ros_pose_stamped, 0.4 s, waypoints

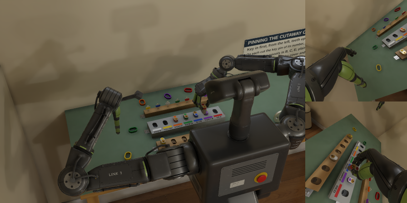R 451 -74 917, 0 0 -100, -1 100 0, 14, tips 15 33 124, 24 62 125, 6 63 125, -10 43 56, -22 42 51. L 352 349 1030, 0 0 -100, -100 0 0, 96, tips 15 12 123, 24 -105 124, 6 -106 125, -10 -40 66, -21 -39 59. Base. Camera -745 488 1998, 75 -20 -63, -29 -96 -4
right_pose: {position: {x: 0.4506, y: -0.0744, z: 0.9170}, orientation: {x: 0.003, y: -1.000, z: -0.002, w: 0.001}}
right_gripper: {position: 0.0143}
right_thumb: {thumb_x: 0.0154, thumb_y: 0.0331, thumb_z: 0.1239}
right_index: {index_x: 0.0241, index_y: 0.0620, index_z: 0.1249}
right_middle: {middle_x: 0.0061, middle_y: 0.0629, middle_z: 0.1249}
right_ring: {ring_x: -0.0101, ring_y: 0.0435, ring_z: 0.0556}
right_little: {little_x: -0.0221, little_y: 0.0418, little_z: 0.0506}
left_pose: {position: {x: 0.3518, y: 0.3488, z: 1.0302}, orientation: {x: 0.707, y: -0.707, z: 0.001, w: 0.002}}
left_gripper: {position: 0.0960}
left_thumb: {thumb_x: 0.0151, thumb_y: 0.0123, thumb_z: 0.1230}
left_index: {index_x: 0.0240, index_y: -0.1054, index_z: 0.1244}
left_middle: {middle_x: 0.0059, middle_y: -0.1062, middle_z: 0.1253}
left_ring: {ring_x: -0.0098, ring_y: -0.0400, ring_z: 0.0662}
left_little: {little_x: -0.0212, little_y: -0.0390, little_z: 0.0595}
base: {forward: 0.0000, left: 0.0000, turn_left: 0.000}

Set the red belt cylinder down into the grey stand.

right_pose: {position: {x: 0.4823, y: -0.1421, z: 0.9096}, orientation: {x: 0.003, y: -1.000, z: 0.000, w: 0.003}}
right_gripper: {position: 0.0000}
right_thumb: {thumb_x: 0.0164, thumb_y: 0.0455, thumb_z: 0.1198}
right_index: {index_x: 0.0227, index_y: 0.0541, index_z: 0.1223}
right_middle: {middle_x: 0.0063, middle_y: 0.0558, middle_z: 0.1215}
right_ring: {ring_x: -0.0102, ring_y: 0.0437, ring_z: 0.0555}
right_little: {little_x: -0.0218, little_y: 0.0418, little_z: 0.0505}
left_pose: {position: {x: 0.3517, y: 0.3494, z: 1.0299}, orientation: {x: 0.707, y: -0.707, z: 0.000, w: 0.001}}
left_thumb: {thumb_x: 0.0150, thumb_y: 0.0120, thumb_z: 0.1231}
left_index: {index_x: 0.0240, index_y: -0.1054, index_z: 0.1243}
left_ring: {ring_x: -0.0100, ring_y: -0.0399, ring_z: 0.0666}
left_little: {little_x: -0.0207, little_y: -0.0389, little_z: 0.0595}
base: {forward: -0.0007, left: -0.0001, turn_left: 0.000}
